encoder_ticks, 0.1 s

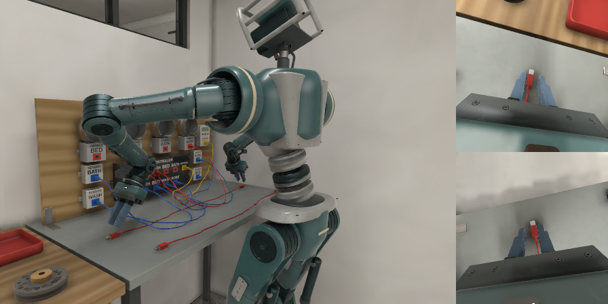R joints 86 37 -124 82 -117 76 -44, 515 -360 851, 12 -55 -82, -98 -21 0, 25. L joints 78 59 -115 107 -122 92 -19, 354 402 850, -12 56 -82, 98 20 0, 25. Torso joints 453. Base. Camera -494 762 1188, 70 -70 -13, -71 -71 2
3028,2470,637,2983,712,2914,1549,25,2930,2715,741,3271,664,3091,1829,25,453,0,0,2048

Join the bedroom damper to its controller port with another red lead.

3021,2468,636,2978,709,2908,1551,25,2923,2710,740,3263,661,3084,1830,25,453,0,0,2048
